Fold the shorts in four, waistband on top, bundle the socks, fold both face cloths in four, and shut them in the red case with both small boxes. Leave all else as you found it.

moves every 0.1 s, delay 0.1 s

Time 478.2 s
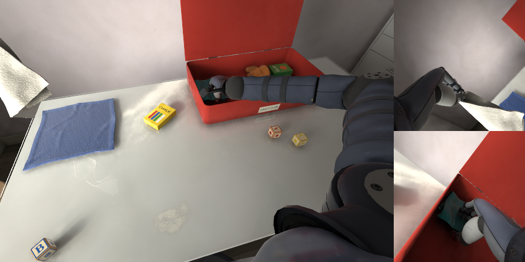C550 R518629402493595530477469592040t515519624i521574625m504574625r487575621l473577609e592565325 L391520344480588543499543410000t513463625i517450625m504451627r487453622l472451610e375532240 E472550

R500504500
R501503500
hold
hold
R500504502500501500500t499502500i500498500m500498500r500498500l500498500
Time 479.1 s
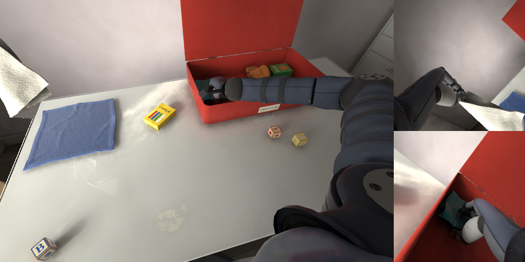C550 R518630404493595530478469592031t515526624i521571625m504572625r487570621l473572609e592566325 L391520344480588543499543410000t513463625i517450625m504451627r487453622l472451610e376532240 E472550

R499502502t501515495i499490498m500494499r500497500l500497500
R499502501t501510497i500492498m500494499r500496500l500496500
R499502502r500496500l500496500
R500502502t500506498i500493498m500495499l500496500
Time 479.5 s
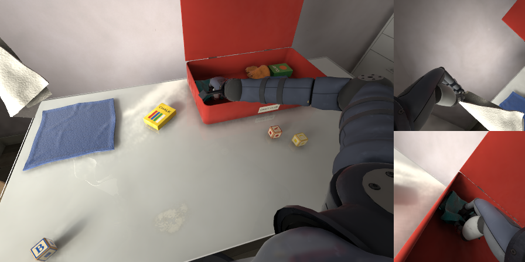C550 R517631405493595531477468592007t517542620i520563624m504566624r487566621l473568609e591566326 L391520344480588543499543410000t513463625i517450625m504451627r487453622l472451610e376532240 E472550

R500503502t500507498i500492499r500497500l500497500
R500503502m500496500
R500503502t500508497i500492498m500496499r500498500l500498500
R500504502t500510496i500492497m500495499r500497500l500498500
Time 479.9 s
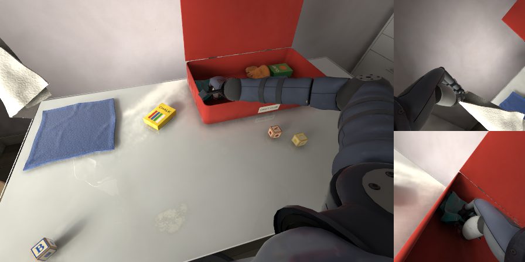C550 R517631405492595531477468592005t517542620i521561624m504564624r487562621l473564609e590566326 L391520344480588543499543410000t513463625i517450625m504451627r487453622l472451610e376532240 E472550

Ri500491498m500495499l500498500
hold
Rm500495499l500499500
Rt501512496i499491497r500498500l500498500
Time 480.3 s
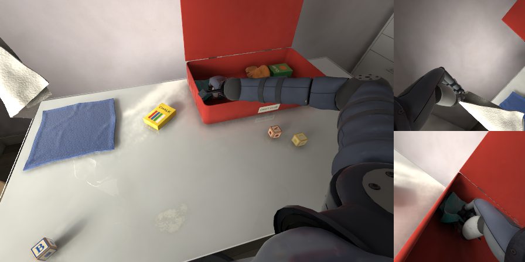C550 R517631406492595531477468592004t517542621i521560624m504562624r487560622l473561609e590567326 L391520344480588543499544410000t513463625i517450625m504451627r487453622l472451610e376532240 E472550

Rm500494499
Ri499491497m500494498r500497500
Rt501513495i500490497l500499500
hold
Rm501494498l500499500
hold
Rr500498500
Rm500493498
hold
R500504500t501514494i499489496l500499500
R501502500
R501499500500500500500
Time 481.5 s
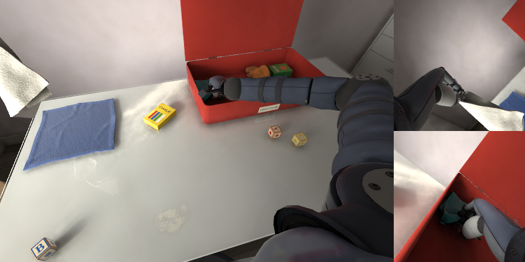C550 R517631406492595531477468592003t517542622i521560625m504561625r487557622l473558609e590566326 L391520344480588543499544410000t513463625i517450625m504451627r487453622l472451610e376532240 E472550

R501495501
R500492501501500501500
R500488502502500501500
R500485503503500500500
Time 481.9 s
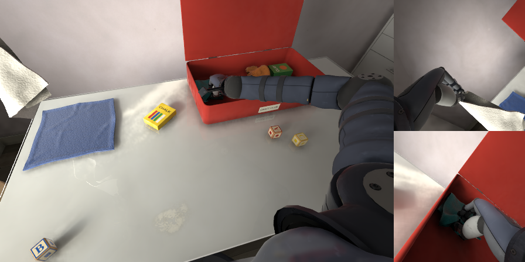C550 R517628406492595532478467592003t517542622i521560625m504560625r487556622l473557609e591566326 L391520344480588543499543410000t513463625i517450625m504451627r487453622l472451610e376532240 E472550

R499483505503500500500
R498484506503500501500r500499500
R498486508i500488496
R498489508502500501500
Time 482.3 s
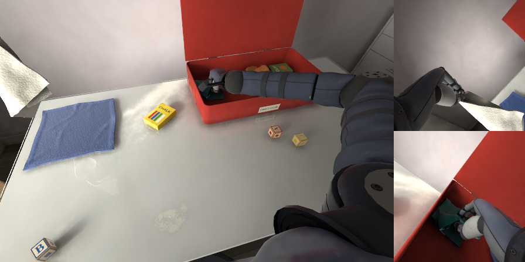C550 R517622408491593536478463590002t517542622i521560625m504560625r487555622l473557609e591564325 L391520344480588543499543410000t513463625i517450625m504451627r487453622l472451610e376532240 E472550

R497491508502500501500e495495504
R498493507502500500500l500499500e496497503
R499494505502500500500t500515494m501494498e499498501
R500497503
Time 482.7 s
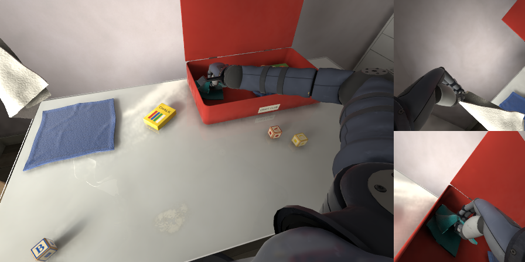C550 R516618412490592538478461589002t517542622i522559625m504559625r487555622l473557609e590563326 L391520344480588543499543410000t513463625i517450625m504451627r487453622l472451610e375532240 E472550

hold
Rr500499500
Rm500494497
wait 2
R500499501
R499497503
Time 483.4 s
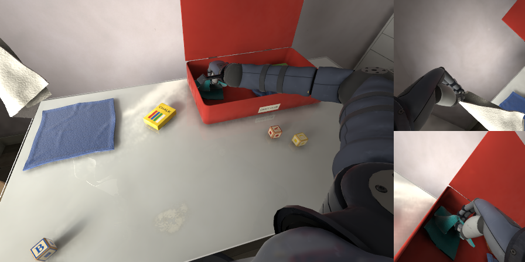C550 R516617412490592539478460589002t517543622i522560625m504559625r487554622l473556609e590563327 L391520344480588543499543410000t513463625i517450625m504451627r487453622l472451610e376532240 E472550

R498495505499500500500
R498495506
R497494508
R496494509499500499500
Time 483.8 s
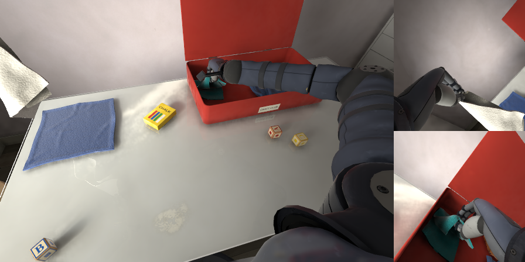C550 R515615414490592538478461589002t517543622i522560625m504559625r487554622l473556609e589562328 L391520344480588543499543410000t513463625i517450625m504451627r487453622l472451610e376532240 E472550

R495494512
R496496514499500500500
R495498516498500500500
R495499517498500499500
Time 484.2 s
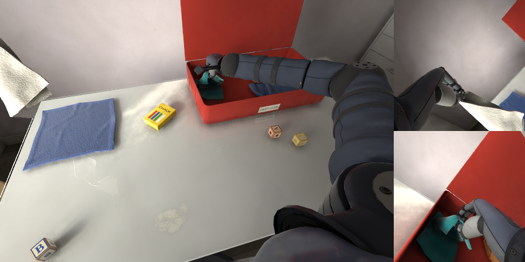C550 R513613419491593537478462590002t517543622i522560625m504559625r487554622l473556609e585561330 L391520344480588543499543410000t513463625i517450625m504451627r487453622l472451610e376532240 E472550

R495500513498500499500
R497501507498500499500
R501504497
R503507489499500500500
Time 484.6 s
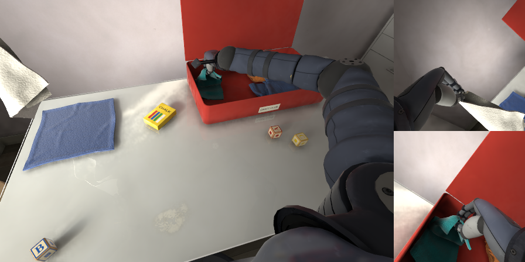C550 R511614425492594533478466591002t517543622i522560625m504559625r487554622l473556609e579561332 L391520344480588543499543410000t513463625i517450625m504451627r487453622l472451610e376532240 E472550

R504509485
R504509486499500500500
R503509489498500500500
R503509491
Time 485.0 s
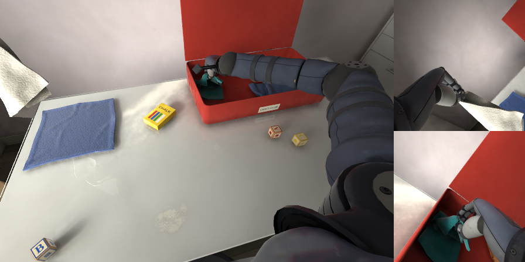C550 R512616420492594532478467592002t517542622i522560625m504559625r487554622l473556609e583562331 L391520344480588543499543410000t513463625i517450625m504451627r487453622l472451610e375532240 E472550

R502508493
R501507495499500500500
R501505496e501498500
R501504497
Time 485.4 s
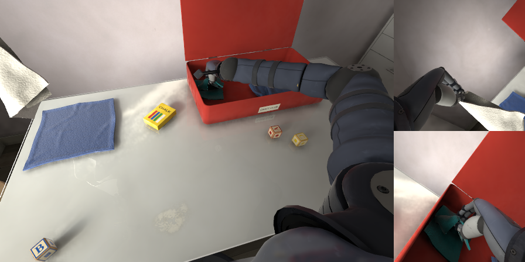C550 R514620416492595530478469592002t517542622i522560625m504559625r487554622l473556609e584563330 L391520344480588543499543410000t513463625i517450625m504451627r487453622l472451610e376532240 E472550

hold
hold
hold
R500500499500500501500
R501500499500501503500
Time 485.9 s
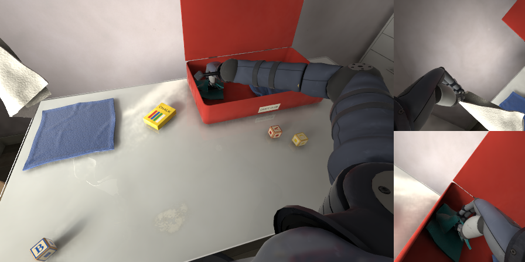C550 R514621416492595530478469592002t517542622i522560625m504559625r487554622l473556609e584562330 L391519344480588543499543410000t513463625i517450625m504451627r487453622l472451610e376532240 E472550

R501499498500501505500
R502498497500501507500
R502498497499502510500
R502499496499502511500
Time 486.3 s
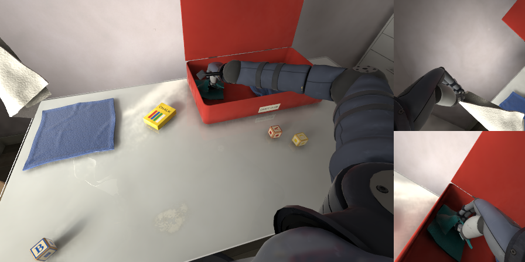C550 R514621415485594530482467593002t517542622i522560625m504559625r487554622l473556609e587563329 L391519344480588543499543410000t513463625i517450625m504451627r487453622l472451610e376532240 E472550

R502498497500502510500
R502499497500501508500
R501499498500501507500
R501500498500501505500
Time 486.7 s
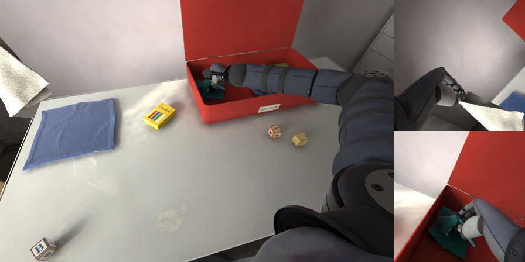C550 R514620413473591530489466593002t517542622i522560625m504559625r487554622l473556609e590565326 L391519344480588543499543410000t513463625i517450625m504451627r487453622l472451610e376532240 E472550

hold
hold
R500500500
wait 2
Rt500509496i499491497m500496498r500502500l499501500
Rt499498500i499497499m500500499r500506500l499505500
Rt498491502i499501500m500502500r500508500l500507500
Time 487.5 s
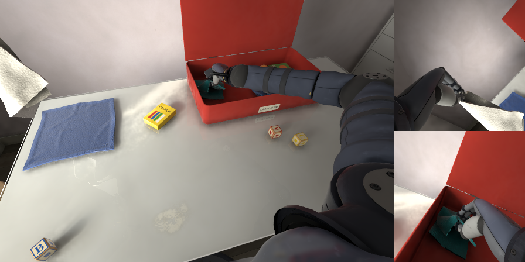C550 R514620413470590530491466593002t517542622i521560625m504559625r487555622l472557609e591565325 L391519344480588543499543410000t513463625i517450625m504451627r487453622l472451610e376532240 E472550

Rt498490502i500502500m500503500
Rt499491503m500502501
Rt500494501i500504500m500503500r500503500l500504500
R500499501t500497500
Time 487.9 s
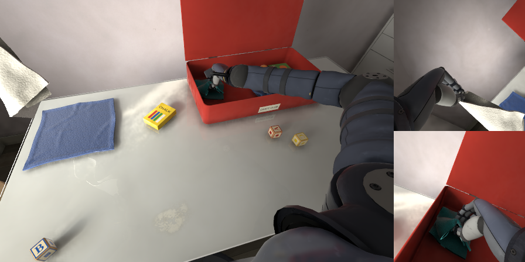C550 R514620413470590530491466593015t515531625i521561625m504562625r487562622l473564609e591565325 L391519344480588543499543410000t513463625i517450625m504451627r487453622l472451610e376532240 E472550

Rt500498499i500503500m500503500r500503500l500504500
R499500501t500497499i500503500m500504500r500504500l500503500
R497503500t500496500i500504500m500504500r500504500l500504500
R495505499t500496500i500504500m500504500r500504500l500504500
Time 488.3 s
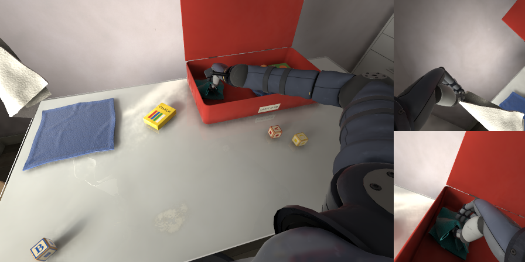C550 R514620414470590530490466593023t515528624i521566625m504566625r487566622l473568609e591565326 L391519344480588543499543410000t513463625i517450625m504451627r487453622l472451610e376532240 E472550

R494506498
R494506496
R494505493m500501500
R493504491
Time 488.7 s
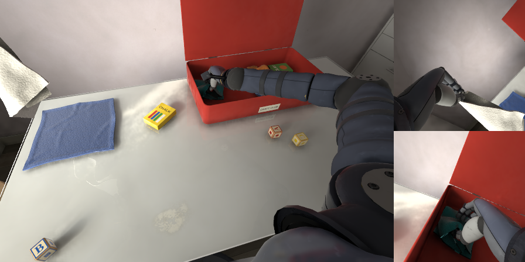C550 R512623412470590530491466593029t515525624i521569625m504569625r487569622l473572609e590567326 L391519344480588543499543410000t513463625i517450625m504451627r487453622l472451610e376532240 E472550

R492504490
R492502490
R492500490
R493499490
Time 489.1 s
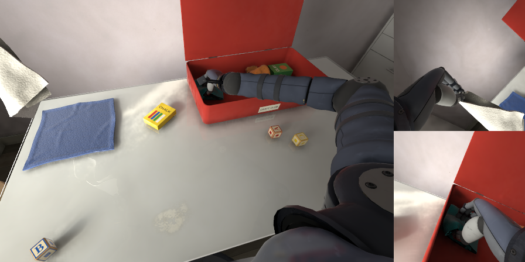C550 R508624408470590530490466593030t515525624i521569625m504569625r487569622l473572609e589568326 L391519344480588543499543410000t513463625i517450625m504451627r487453622l472451610e376532240 E472550

R495499489
R499497489e503495499
R501495489
R503492491
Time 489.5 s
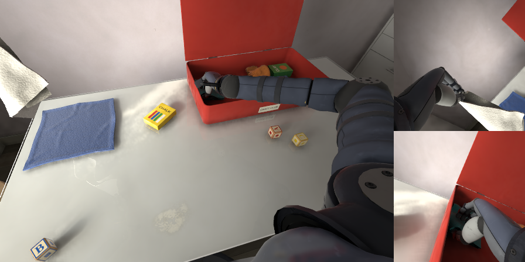C550 R507624404470590530491466593030t515525624i521569625m504569625r487569622l473572609e590568325 L391520344480588543499543410000t513463625i517450625m504451627r487453622l472451610e376532240 E472550

R504489492
R506482496498499497500
R508477499496497494500
R510473502496497492500
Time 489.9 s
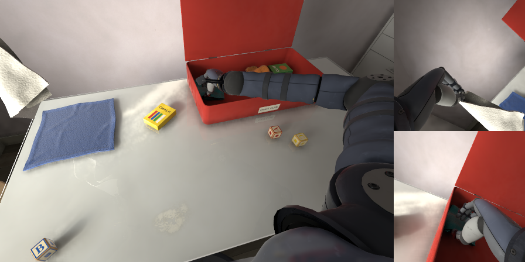C550 R509618401472592528489467594030t515525624i521569625m504569625r487569622l473572609e593565324 L391520344480588543499543410000t513463625i517450625m504451627r487453622l472451610e375532240 E472550

R510470504496498491500
R511470507497498491500
R510474508497498491500
R506485505498499494500
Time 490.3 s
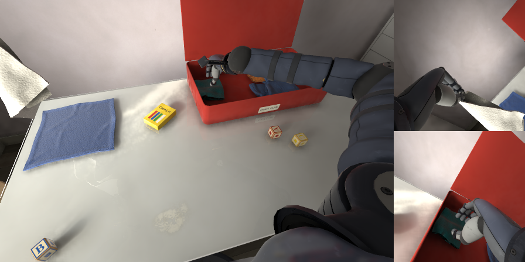C550 R513607403482596523483474595030t515525624i521569625m504569625r487569622l473572609e594559324 L391520344480588543499543410000t513463625i517450625m504451627r487453622l472451610e375532240 E472550

hold
hold
hold
R500496500e500494500 L500496500e500496500
R500489500e500487500 L500489500e500490500
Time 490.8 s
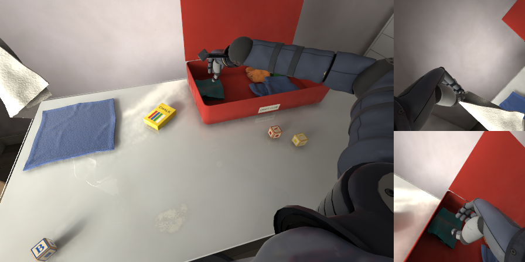C550 R515603404487597521480476595030t515525624i521569625m504569625r487569622l473572609e594557325 L391520344480588543499543410000t513463625i517450625m504451627r487453622l472451610e375532240 E472550

R500481500e500481500 L500482499e500482500
R501477500e500478500 L500477499e501478500
R501475500e501479500 L500474499e502478501
R500479500e500482500 L501478500e501481502
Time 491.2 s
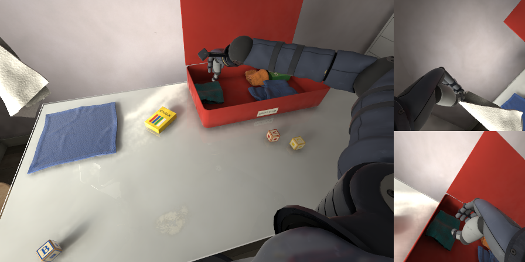C550 R515602404486597522480476595030t515525624i521569625m504569625r487569622l473572609e594556325 L391519344480588543499543410000t513463625i517450625m504451627r487453622l472451610e376532240 E472550

R500479500e500481500 L501479500e500480501
R500480500e500479500 L500480500e499479499
R500478500e500478500 L499478499e500478499
R500481499e500480500 L500481499e500480500
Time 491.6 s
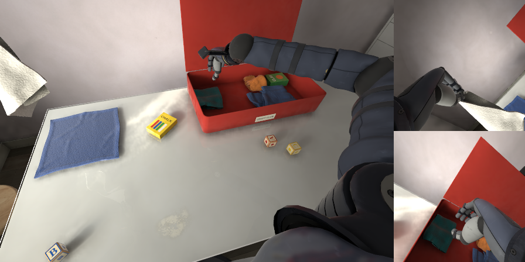C550 R515602404487597521480476595030t515525624i521569625m504569625r487569622l473572609e594556325 L391518344480588543499543410000t513463625i517450625m504451627r487453622l472451610e376531240 E472550

R500481500e500481500 L500481500e500481500
R500481500e500481500 L500481500e500481500
R500480500e500481500 L500480500e500481500
R500482499e500481500 L500481499e500481500
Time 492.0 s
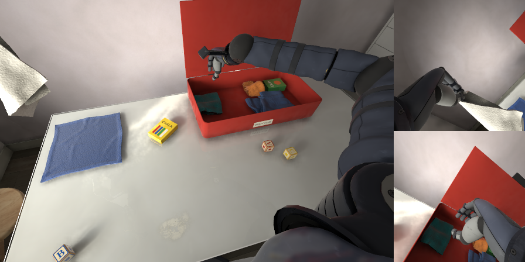C550 R515602404486597521480476595030t515525624i521569625m504569625r487569622l473572609e594555325 L391518344480588543499543410000t513463625i517450625m504451627r487453622l472451610e376531240 E472550

R500485500e500482500 L500485499e499483499
R500492500e500487500 L500492500e498489498
hold
hold
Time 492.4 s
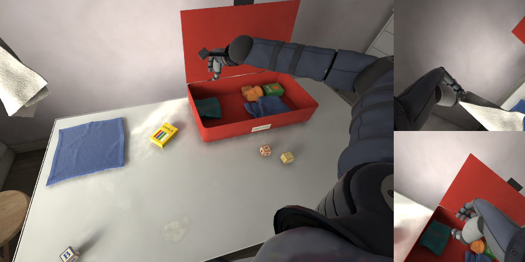C550 R515602404486597522480476595030t515525624i521569625m504569625r487569622l473572609e594555325 L391519344480588543499543410000t513463625i517450625m504451627r487453622l472451610e376531240 E472550

hold
hold
hold
B500500498
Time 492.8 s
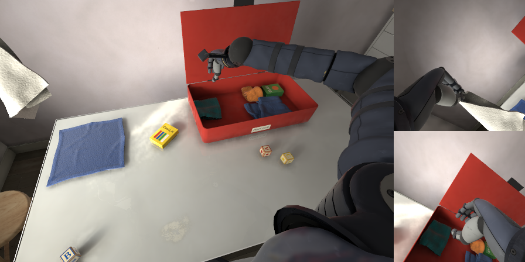C550 R515604404487597521480476595030t515525624i521569625m504569625r487569622l473572609e594556325 L391520344480588543499543410000t513463625i517450625m504451627r487453622l472451610e376532240 E472550

B500500488
L500500500 B500500471
R502500500 L502500501 B500500453
R504500501 B500500441
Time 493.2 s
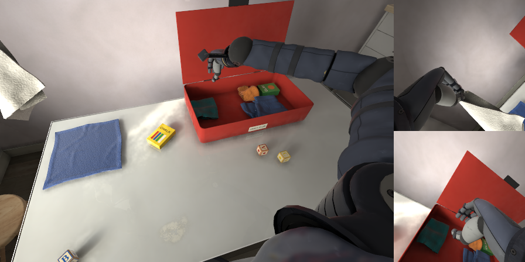C550 R515603404487597522480476595030t515525624i521569625m504569625r487569622l473572609e596556324 L391520344480588543499544410000t513463625i517450625m504451627r487453622l472451610e376532242 E472550

R504500501 L505499502 B500500433
R502500500 B500500430
B500500432
B500500439
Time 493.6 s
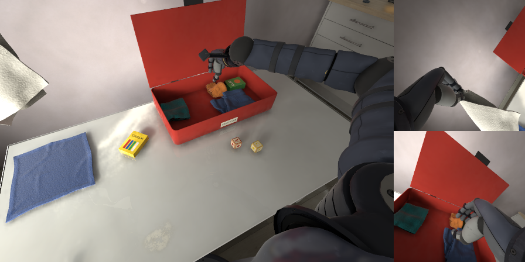C550 R515604404487597521480476595030t515525624i521569625m504569625r487569622l473572609e594556325 L392520345480588543499543410000t513463625i517450625m504450627r487453622l472451610e376532240 E472550

B500500449
B500500463
R498499499 L498499498 B500500480
hold
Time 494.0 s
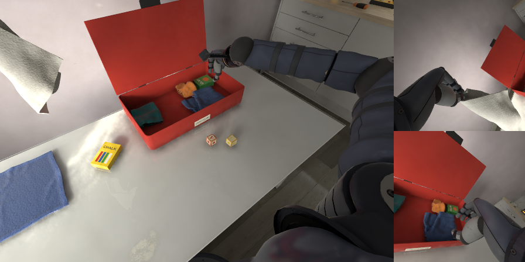C550 R515604404486597521480476595030t515525624i521569625m504569625r487569622l473572609e595556324 L392520345480588543499543410000t513463625i517450625m504450627r487453622l472451610e376532241 E472550

R496499499 L496500497
hold
hold
hold
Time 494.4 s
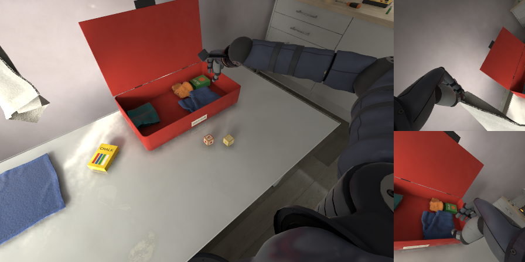C550 R515603404486597521480476595030t515525624i521569625m504569625r487569622l473572609e594556325 L391520344480588543499543410000t513463625i517450625m504450627r487453622l472451610e376532240 E472550

hold
hold
hold
hold
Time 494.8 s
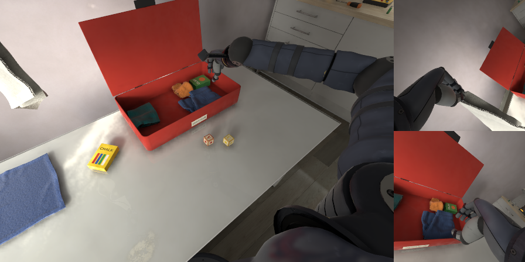C550 R515604404486597521480476595030t515525624i521569625m504569625r487569622l473572609e593556325 L391520344480588543499543410000t513463625i517450625m504450627r487453622l472451610e375532239 E472550

E510500
E535500
E568500
E597500
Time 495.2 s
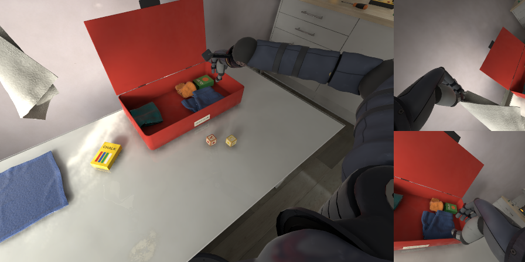C550 R522603403487597522484476596030t515525624i521569625m504569625r487569622l473572609e597556321 L396520348482588544495543410000t513463625i517450625m504450627r487453622l472451610e376532245 E474550

E611500
E605500
E580500
hold
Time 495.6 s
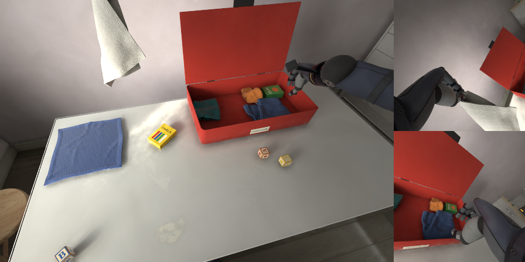C550 R584603383496597525520476595030t515525624i521569625m504569625r487569622l473572609e625556280 L447520377498588547463543418000t513463625i517450625m504450627r487453622l472451610e391532288 E496550

hold
hold
hold
hold
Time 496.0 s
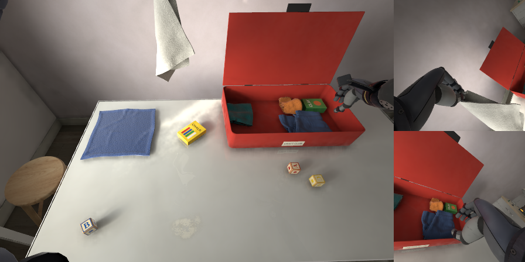C550 R616603361502597525540476589030t515525624i521569625m504569625r487569622l473572609e634556252 L481520385509588546446543428000t513463625i517450625m504450627r487453622l472451610e407532310 E508550

hold
hold
R499500500t500498500i500502500m500501500r500502500l500502500
R496500500501500501500t500494500i500506500m500506500r500506500l500506500 L500501499499500499500
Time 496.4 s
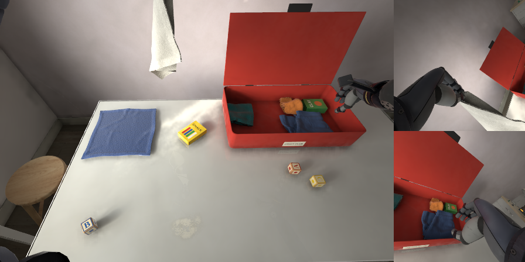C550 R616603361502597525540476589030t515525624i521569625m504569625r487569622l473572609e634556251 L481520385509588546446543428000t513463625i517450625m504450627r487453622l472451610e407532310 E508550

R492499499501500503500 L500502499
R488499499502500505500 L499503498498500498500
R484499499503500506500 L499503497497501497500
R479499498503500508500 L500504496496501495500
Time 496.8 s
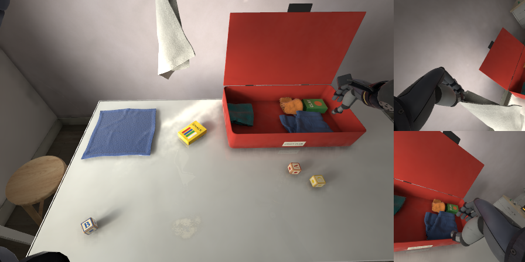C550 R614603361499596526541476588040t515520624i521574625m504575625r487575622l473577609e634556251 L481520385510589545447543427000t513463625i517450625m504450627r487453622l472451610e406533310 E508550

R475498498504500510500 L500506496496501495500
R471499497505500512500 L500507496495501494500
R468499497505501513500 L500508495494501493500
R466499497505501513500 L500508495494501493500
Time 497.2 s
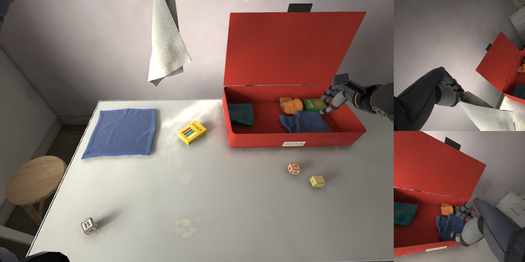C550 R602603361485593533544477587041t515519624i521575625m504575625r487575622l473577609e634558250 L481523383518590539449542425000t513463625i517450625m504450627r487453622l472451610e405535310 E508550

R465499497506500513500 L499509495494501493500
R466499497506500514500e499505501 L499509495494501493500
R467500496506500514500 L500509494494501493500
R467500496506500514500 L500509495494501493500
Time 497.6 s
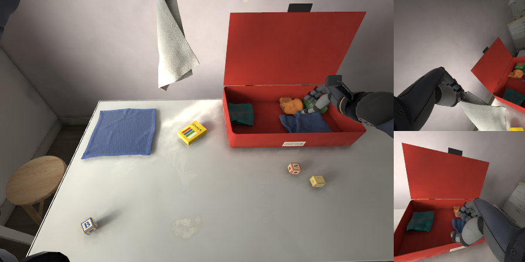C550 R589602360469587539549479585041t515519624i521575625m504575625r487575622l473577609e633561251 L482527381526591532452541422000t513463625i517450625m504450627r487453622l472451610e402539309 E508550

R467501496505500514500 L500508495494501493500
R467500497505500514500 L500509495493501493500
R467501496506500513500 L500509495494501493500
R468502495506500513500 L500509495494501493500
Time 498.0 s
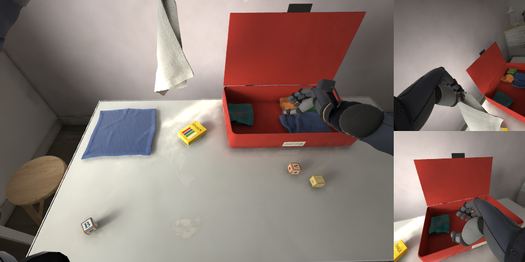C550 R572602358451574547553483583041t515519624i521575625m504575625r487575622l473577609e632566252 L482531378537590522455538419000t513463625i517450625m504450627r487453622l472451610e400543308 E508550

R467501495506500514500e494517505 L500509495494501493500
R468501496506500514500 L500510495494501493500
R468502496505500514500 L500509495494501493500
R468502495505500513500 L499509495494501493500
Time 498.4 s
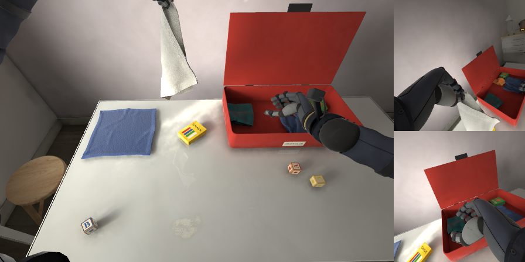C550 R558602357438558553556487581041t515519624i521575625m504575625r487575622l473577609e630574254 L483535376547587514458536416000t513463625i517450625m504450627r487453622l472451610e398547307 E508550

R468502494506501513500 L500509495494501493500
R468502494506501514500 L500509494494501493500
R469502495506500514500e483529503 L500509494494501493500
R469502495506500513500e480532501 L500509495494501492500
